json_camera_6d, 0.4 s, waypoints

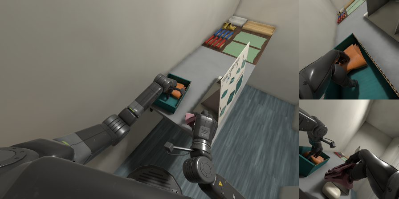R 212 80 529, 28 -15 95, 25 -94 -22, 2, tips 12 40 123, 27 54 126, 3 59 127, -13 52 122, -27 51 109. L 138 -45 791, 5 55 84, -51 73 -45, 74, tips 15 -2 125, 21 -91 125, 4 -91 125, -13 -92 122, -27 -93 108. Base. Head 14 52. Camera 1432, 0 -61 -79
{"right": {"position": [0.212, 0.080, 0.529], "rotation": [-0.927, -0.297, 0.228, 0.248, -0.944, -0.218], "gripper": 0.002, "thumb": [0.012, 0.040, 0.123], "index": [0.027, 0.054, 0.126], "middle": [0.003, 0.059, 0.127], "ring": [-0.013, 0.052, 0.122], "little": [-0.027, 0.051, 0.109]}, "left": {"position": [0.138, -0.045, 0.791], "rotation": [0.857, 0.405, -0.319, -0.513, 0.732, -0.448], "gripper": 0.074, "thumb": [0.015, -0.002, 0.125], "index": [0.021, -0.091, 0.125], "middle": [0.004, -0.091, 0.125], "ring": [-0.013, -0.092, 0.122], "little": [-0.027, -0.093, 0.108]}, "base": [0.000, 0.000, 0.000], "head": [0.245, 0.909]}

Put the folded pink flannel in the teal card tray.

{"right": {"position": [0.212, 0.080, 0.529], "rotation": [-0.923, -0.303, 0.237, 0.253, -0.942, -0.219], "gripper": 0.000, "thumb": [0.019, 0.073, 0.107], "index": [0.019, 0.036, 0.117], "middle": [0.004, 0.048, 0.121], "ring": [-0.013, 0.050, 0.122], "little": [-0.027, 0.051, 0.109]}, "left": {"position": [0.135, -0.066, 0.759], "rotation": [0.857, 0.407, -0.317, -0.513, 0.735, -0.444], "gripper": 0.073, "thumb": [0.015, -0.002, 0.125], "index": [0.021, -0.091, 0.126], "middle": [0.005, -0.092, 0.125], "ring": [-0.013, -0.093, 0.122], "little": [-0.027, -0.093, 0.108]}, "base": [0.000, -0.001, -0.001], "head": [0.246, 0.909]}
